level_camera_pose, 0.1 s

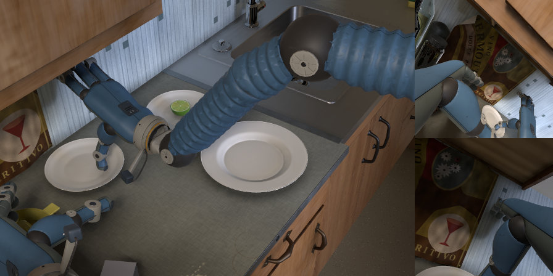R -349 814 1038, -69 58 43, -39 -80 44, 154, tips 26 -51 172, 37 200 172, 7 201 173, -22 201 168. L -298 710 670, 18 31 93, 98 -2 -18, 154, tips 26 17 196, 37 -167 199, 7 -168 200, -22 -169 194. Camera 939, -2 65 76, 100 3 0
R413703510431558543461420544154t500500500i500500500m500500500r500500500 L425677418518531593598498482154t500500500i500500500m500500500r500500500

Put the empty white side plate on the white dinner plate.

R418708507430557543461419544154i500500499 L426677418518531593598498482154
